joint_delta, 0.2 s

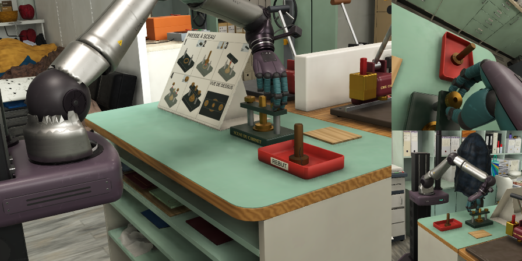R joints -22 53 0 56 -28 95 131, 612 118 106, 1 1 -100, -27 -96 -1, 21, tips 14 28 124, 24 64 125, 5 64 125, -10 43 56, -22 42 51. Torso joints 621. Camera -53 -908 382, 38 89 -27, 91 -41 -7

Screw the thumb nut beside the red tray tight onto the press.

R501516497469516535522485t506528490i498486495m500488495r500499500l500500500
